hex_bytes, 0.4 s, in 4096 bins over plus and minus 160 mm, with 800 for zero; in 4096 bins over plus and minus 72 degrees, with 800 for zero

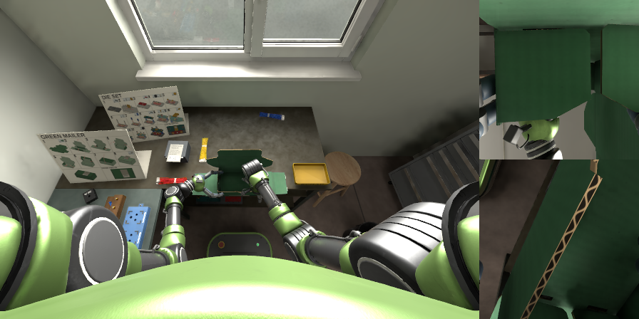R 70 933 311, -10 97 21, -53 -23 81, 126, tips 0 -76 146, 12 73 147, -12 73 147. L -101 889 322, 93 37 7, -2 -12 99, 104, tips 0 68 146, 12 -54 146, -12 -52 146. Base. Head 0 62. Camera 1700, 0 88 47, 100 0 0

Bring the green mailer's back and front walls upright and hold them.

8067FD8028008008000118008008008008008008008008008087FC80080080080051980080080080087280D800818801800800800800800
